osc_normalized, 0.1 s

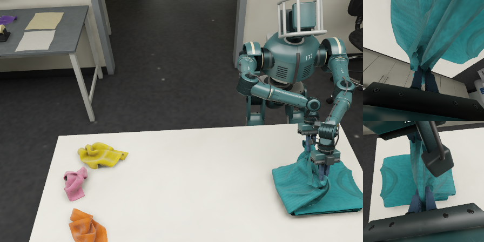R 542 -7 999, 54 -1 -84, 12 -99 8, 11. L 701 3 998, 45 0 -89, -13 99 -7, 9. Base. Camera 1586 -586 2281, -70 0 -71, 3 100 -4

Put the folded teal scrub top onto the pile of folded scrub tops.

[-0.004, 0.032, -0.021, 0.000, 0.000, 0.000, 0.88, 0.000, 0.033, -0.021, 0.000, 0.000, 0.000, 0.90, 0.000, 0.000, 0.000]
